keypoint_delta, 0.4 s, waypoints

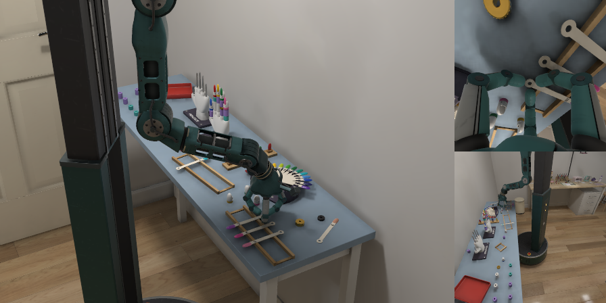R 101 1079 1464, -4 100 -2, -88 -4 -47, 20, tips 0 -18 137, 16 9 137, -16 9 137. Base. Camera 1870, 0 50 86, 100 1 0

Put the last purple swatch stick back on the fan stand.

R480501490500499499507501504t500501500i499500500m500500500 B500500500
